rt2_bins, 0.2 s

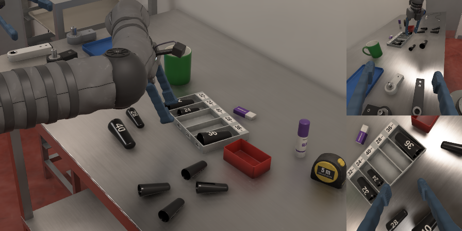R 654 -16 930, 33 -15 -93, -63 -77 -10, 58. L 479 427 1036, 45 -81 -37, -89 -36 -29, 124. Camera 38 -1047 1668, 44 72 -53, 85 -52 1

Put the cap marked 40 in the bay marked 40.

0 114 133 128 133 128 100 135 128 128 128 128 128 128 0
